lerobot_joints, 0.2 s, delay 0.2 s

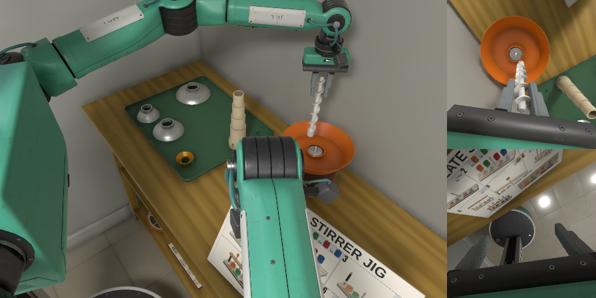R joints 98 50 -83 124 -78 98 -106, 460 -199 354, 0 0 -100, 0 -100 0, 110. L joints 101 18 -109 45 -70 87 -89, 798 216 316, -1 -4 -100, -92 39 0, 23. Torso joints 759. Camera 332 -462 878, 19 68 -71, 96 -29 -2
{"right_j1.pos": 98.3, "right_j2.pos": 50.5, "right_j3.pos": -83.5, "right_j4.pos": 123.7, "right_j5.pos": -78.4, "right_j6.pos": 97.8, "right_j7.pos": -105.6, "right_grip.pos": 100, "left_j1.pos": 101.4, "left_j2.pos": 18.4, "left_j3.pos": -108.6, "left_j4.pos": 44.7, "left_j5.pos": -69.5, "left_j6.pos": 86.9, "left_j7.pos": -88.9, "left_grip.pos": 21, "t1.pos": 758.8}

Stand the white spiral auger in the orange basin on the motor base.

{"right_j1.pos": 98.3, "right_j2.pos": 50.5, "right_j3.pos": -83.4, "right_j4.pos": 123.8, "right_j5.pos": -78.4, "right_j6.pos": 97.7, "right_j7.pos": -105.6, "right_grip.pos": 100, "left_j1.pos": 98.6, "left_j2.pos": 13.3, "left_j3.pos": -108.2, "left_j4.pos": 37.8, "left_j5.pos": -69.8, "left_j6.pos": 86.6, "left_j7.pos": -91.3, "left_grip.pos": 12, "t1.pos": 759.0}
